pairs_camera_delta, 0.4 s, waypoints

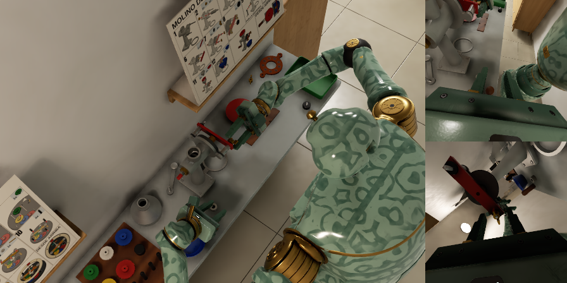R 64 -4 1548, -61 71 -35, 43 66 61, 44. L 10 197 1464, 54 -27 80, 78 53 -34, 37. Base. Camera 2315, -7 -47 -88

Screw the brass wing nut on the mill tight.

R: position x=+0 y=+0 z=+1 rotation rx=+30.6 ry=-35.5 rz=+17.0 | L: position x=+0 y=+0 z=+0 | base forward=+0 left=+0 turn_left=+0.0
